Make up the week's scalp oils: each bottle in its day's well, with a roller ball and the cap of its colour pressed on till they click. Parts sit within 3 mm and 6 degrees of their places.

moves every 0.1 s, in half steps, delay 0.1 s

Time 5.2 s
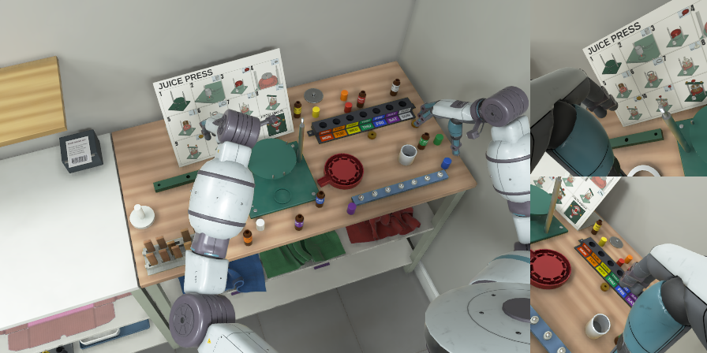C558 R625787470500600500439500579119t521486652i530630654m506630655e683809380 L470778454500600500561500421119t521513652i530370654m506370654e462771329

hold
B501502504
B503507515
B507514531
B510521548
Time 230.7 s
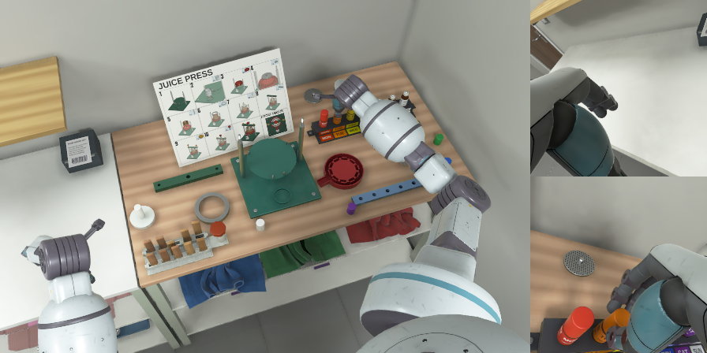C558 R561826528499600501517499599016t521540652i534575654m509576654e628783410 L374778365500600501591500459119t521514652i530370654m506370654e425771252

R500526500
R500530500
R500534500
R500536500
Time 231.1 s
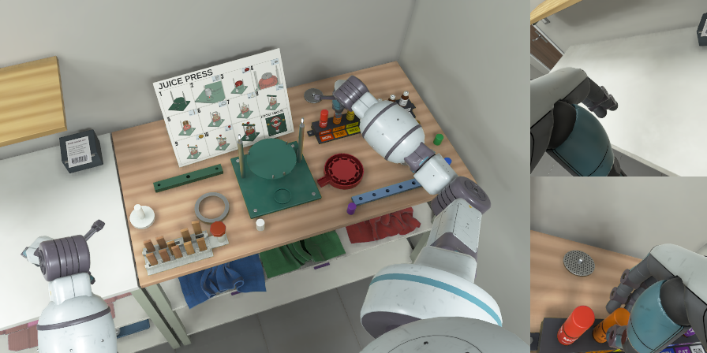C558 R561826528500600502517498599015t521540652i535574654m510577654e627783410 L374778365500600501591500459119t521514652i530370654m506370654e425771252

R500538500
R500540502
hold
R502540500
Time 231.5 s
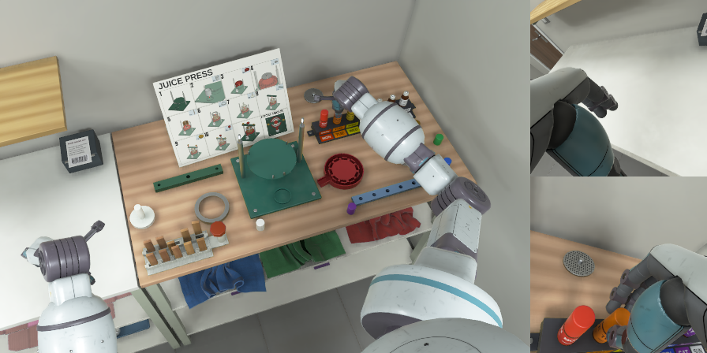C558 R561827528500600503517497599015t520540652i535574654m510577654e627783410 L374779364500600501591500459119t521514652i530370654m506370654e425771252

hold
hold
R500520500t506537484i496483493m498480491
R500500500t505531488i496486495m498483493
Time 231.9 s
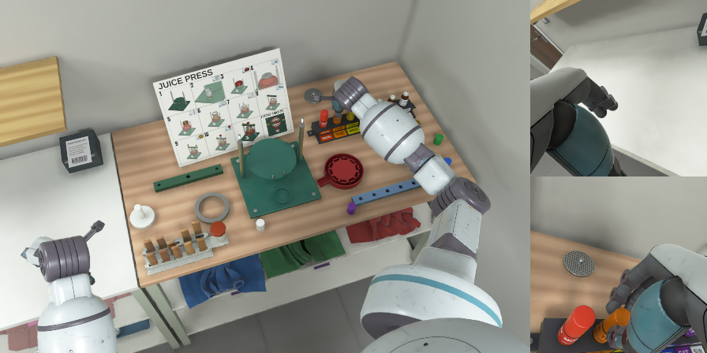C558 R561826528500600502516498599015t520540652i535574654m510577654e627783410 L374779364500600501591500459119t521514652i530370654m506370654e425771252

R500488502t504527491i496487496m498484494
R500480500t504524492i497488497m499486495
R500480498t503522493i497488496m500488495
Rt502520493i498490496m500489495
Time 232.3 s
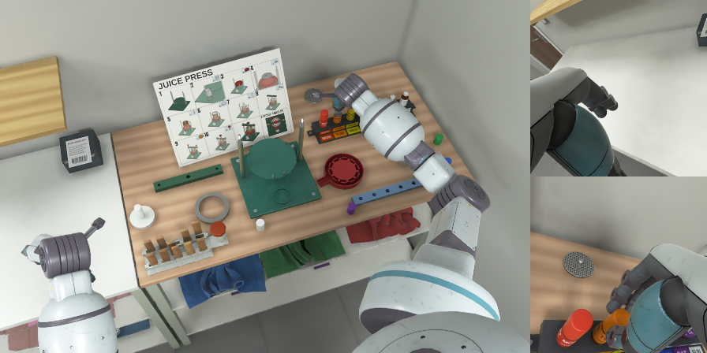C558 R561824528499600501516499599016t521539653i534575655m509576655e628783410 L374778366500600500591500459119t521514652i530370654m506370654e425771252

Rt501517495i498492497m500491496
Rt501516495m499492497
Rt502520494i498491497m499490496
Rt502522493i498490497
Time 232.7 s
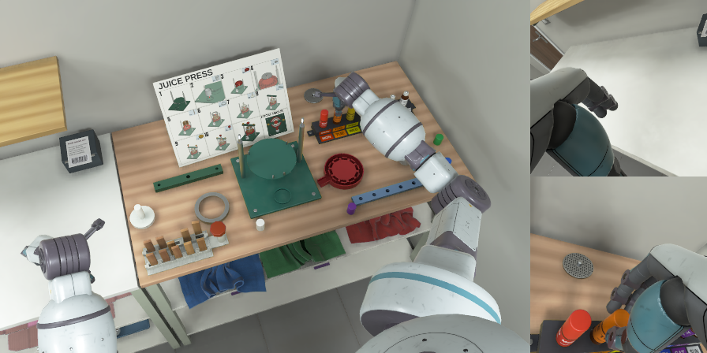C558 R561823528499600501516499599017t521538653i534575654m509576654e628782410 L374778365500600501591500459119t521514652i530370654m506370654e425771252

Rt502523492i498489496m500489495
R502500498t502524492
hold
hold
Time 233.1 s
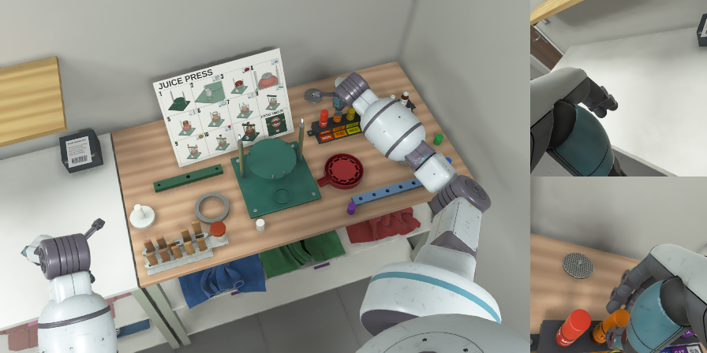C558 R561823528499600501516499599016t521539653i535574654m509576654e628782410 L374778365500600501591500459119t521514652i530370654m506370654e425771252

hold
R500514500e502496502
R500524500t501518495i498492498m500491497
Rt500506498i499497499m500497499
R500508500t500499500i500501500m500501500
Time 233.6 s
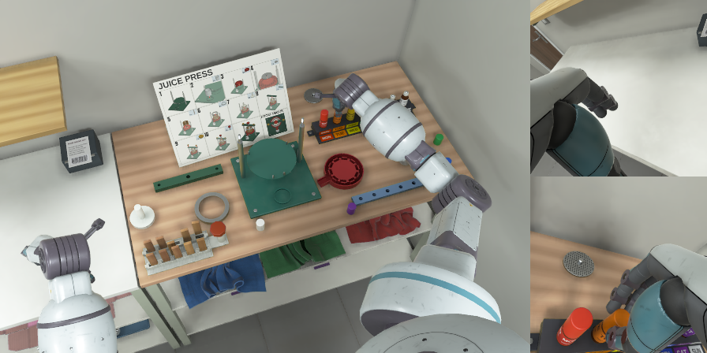C558 R561826528499600501517499599017t521539653i535575654m509576654e628782410 L374778365500600501591500459119t521514652i530370654m506370654e425771252

hold
Ri500501500m500501500
Rt500499500i500501500m500501500
Rt500497500i500503500m500503500
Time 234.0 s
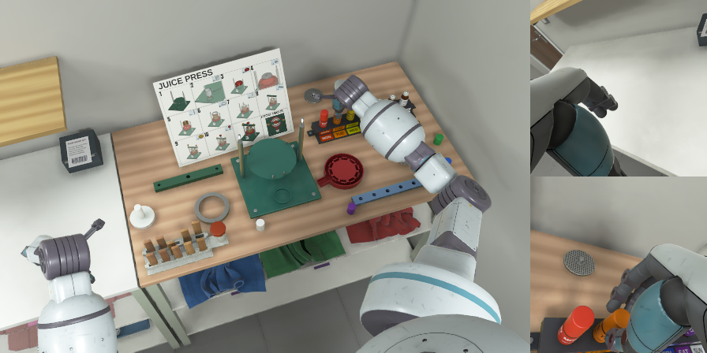C558 R561826528499600501517499599021t521536653i535577654m509578655e628782410 L374778365500600501591500459119t521514652i530370654m506370654e425771252

Rt500493500i500509500m500508500
Rt501493500i499510500m500508500
Rt501496500i499506500m500505500
Rm500501500
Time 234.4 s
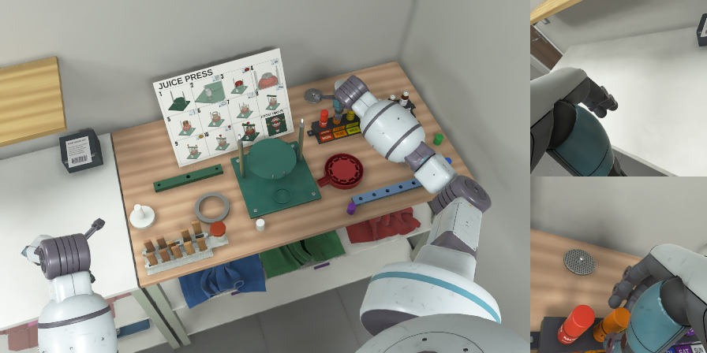C558 R561827528499600501516499599036t521530653i534586654m509586654e628783410 L374778365500600501591500459119t521514652i530370654m506370654e425771252

hold
R500498500t500498500i500502500m500502500
R500486500t500496500i500505500m500505500
R502468498
R510440498500500498500
R524424494498500496500
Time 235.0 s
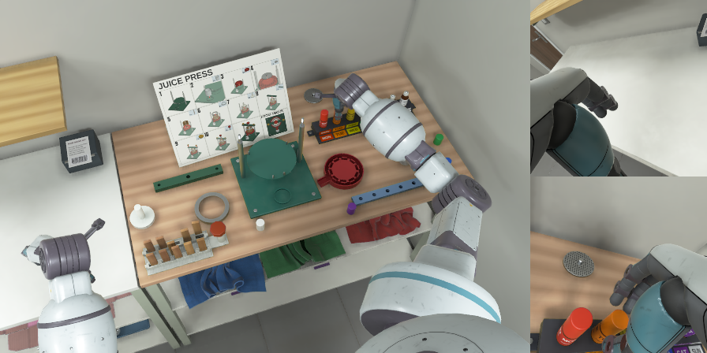C558 R561824528499600501516499599043t521527653i534590654m509590654e628782410 L374778366500600500591500459119t521514652i530370654m506370654e425771252

R550428490498498496500
R578454482498498496500
R602482478498498496500e552506460
R612494478498498494500
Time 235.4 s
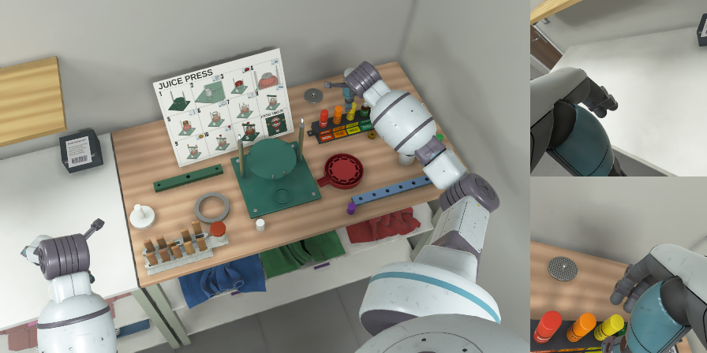C558 R573810525502600500515499599045t521526653i534591654m509591654e636780407 L374779365500600501591500459119t521514652i530370654m506370654e425771252

R616500476498498494500
R614502476498498492500
R614502476498498492500e546508452
R612500476498498492500e546502454
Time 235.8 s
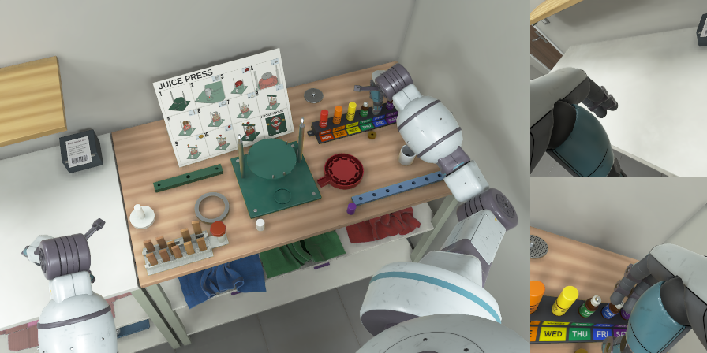C558 R596810521506600500514500599045t521526653i534591654m509591654e646783396 L374778365500600501591500459119t521514652i530370654m506370654e425771252

R614502476498498494500e546500452
R614502476500498494500
R616500476500498492500
R614504476498498492500
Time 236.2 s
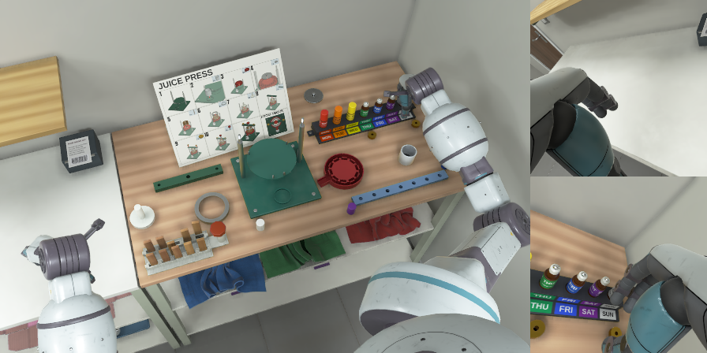C558 R616810517509600499512499599045t521526653i534591654m509591654e653783389 L374778366500600501591500459119t521514652i530370654m506370654e425770252

R610504478498498492500
R604508478e534494458
R592532480498500494500
R572562484498498494500
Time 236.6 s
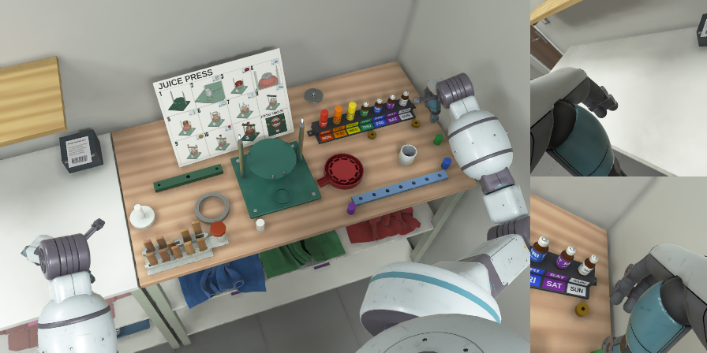C558 R641811512514599499511500599045t521526653i534591654m509591654e661783378 L374778366500600501591500459119t521514652i530370654m506370654e425771252

R546584492500498494500
R526592496500498494500
R512582498
R504562498
